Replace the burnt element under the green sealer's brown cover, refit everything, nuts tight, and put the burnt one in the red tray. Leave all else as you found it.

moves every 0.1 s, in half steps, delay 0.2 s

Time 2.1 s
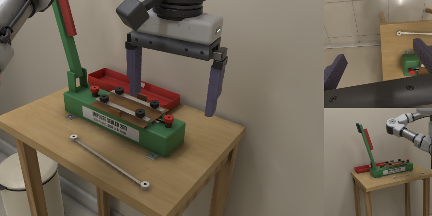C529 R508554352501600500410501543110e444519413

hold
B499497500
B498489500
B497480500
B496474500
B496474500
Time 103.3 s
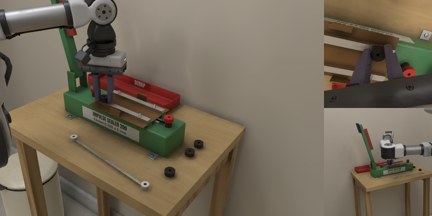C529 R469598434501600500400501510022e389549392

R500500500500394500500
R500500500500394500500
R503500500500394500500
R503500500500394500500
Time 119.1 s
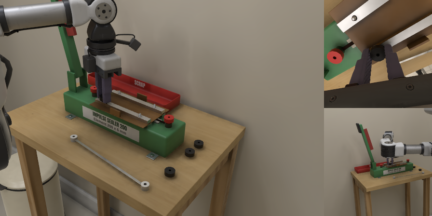C529 R469598434501600500559500419023e389546391

R501500502500390500500
R501500502500390500500
R501500502500390500500
R501500502500388500500e500496500
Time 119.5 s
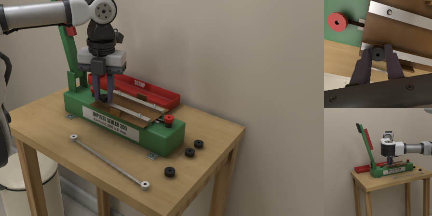C529 R469598434501600500600499500023e389545391

R501500502500388500500
R501500502500390500500
R500500500500390500500
R500500500500396500500
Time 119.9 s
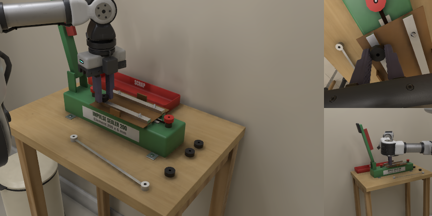C529 R469598434501600500575499567023e389543391

R500500500498436501500
R500500500498478501500
R500500500500496500500
hold
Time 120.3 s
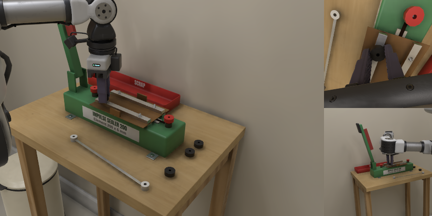C529 R469598434501600500505499600023e389541391

hold
R500500500500500500510
R500500500500500500508
hold
hold
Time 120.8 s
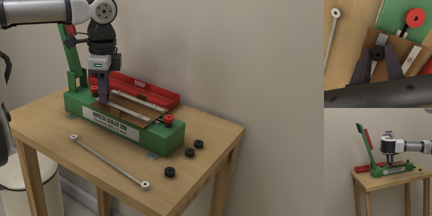C529 R469598434501600500503500600023e389541391

R500500500500508500500
R500500500500546500500
R500500500500588500500e502516503
R500500500500606500500
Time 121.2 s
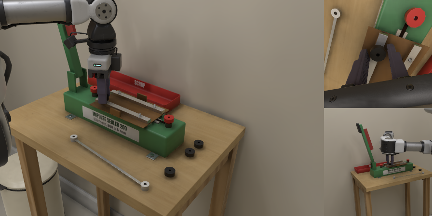C529 R469598434501600500505500600031e389541391

R500500500500610500500
R500500500500612500500
R500500500500612500500
R501500502500610500500
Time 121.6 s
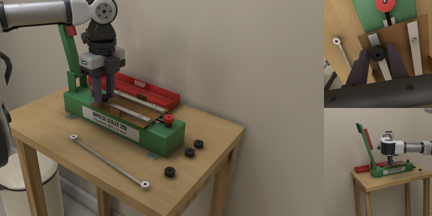C529 R469598434501600500571499571031e389543391

R500500500500610500500e501512502
R500500500500610500500
R500500500500610500500
R500500500500610500500
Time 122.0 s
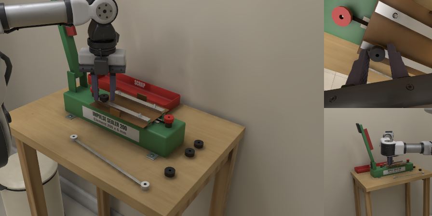C529 R469598434500600501600500494031e389545391

R500500500499610498500
R500500500499610498500
R500500500500612500500e501512502
R500500500502612499500
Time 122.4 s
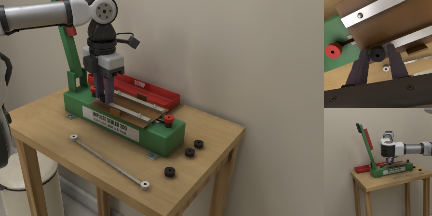C529 R469598434501600500563500422031e389546391

R500500500500610500500
R500500500500610500500
R500500500500610500500
R500500500500610500500
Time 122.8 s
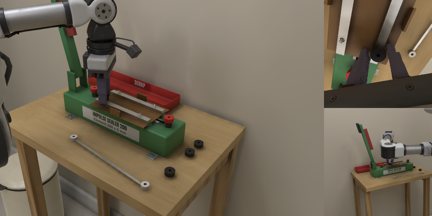C529 R469598434501600501485501401031e389548391

R500500500500610500500e501512502
R500500500500610500500
R500502500500612500500
R500500500500612500500
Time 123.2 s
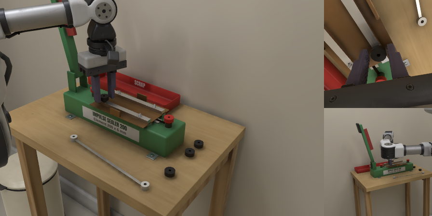C529 R469598434501600500417501445031e389550392

R500500500500610500500
R500500500500610500500
R500500500500602500500
R500500500500564500500
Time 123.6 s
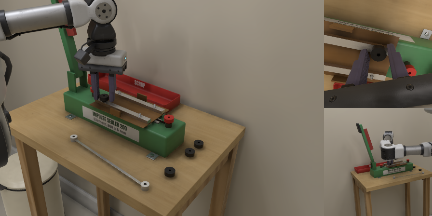C529 R469598434501600500403501525031e389550392

hold
R500500500500504500500
R500500500500500500469
hold
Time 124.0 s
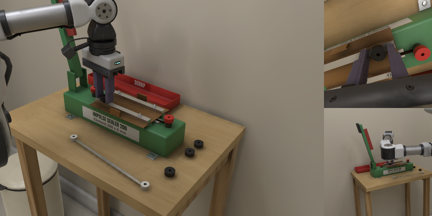C529 R469598434501600500427501568031e389550392

hold
hold
hold
hold
R500500500500492500500
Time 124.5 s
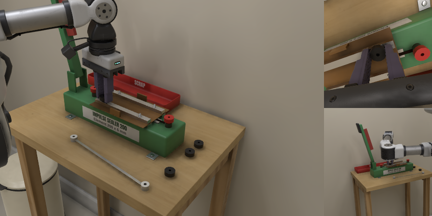C529 R469598435501600500427500568024e389550392

R500500500500454500500e499506498
R500500500500414500500
R502500499500394500500
R502500499500390500500
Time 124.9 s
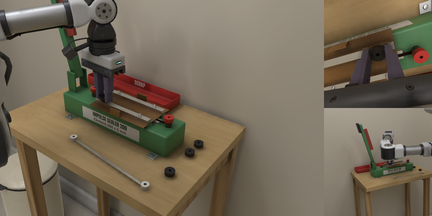C529 R469598435501600500417501556023e389551392

R502500499500390500500
R502500499500390500500
R502500499500390500500e500498500
R502500499500390500500
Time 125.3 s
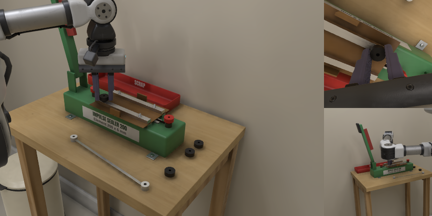C529 R469598435501600500402501479023e389550392

R502498499500390500500
R502498499499390498500
R503496500499388498500e500498500
R503496500500388500500
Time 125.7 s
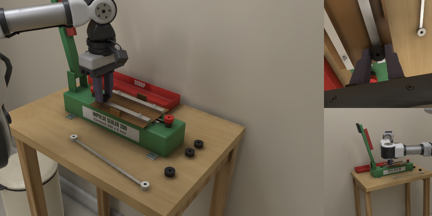C529 R469598435501600501450501414023e389548391

R503496500500390500500
R503494500500390500500
R503494500502390499500e500498500
R503492500502398499500
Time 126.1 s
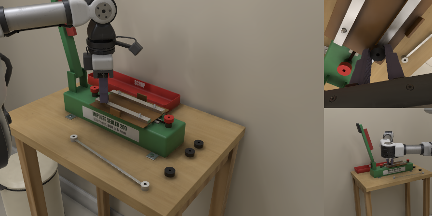C529 R469598434501600500531500405023e389547391

R503492500502436499500
R501498502500476500500
hold
hold
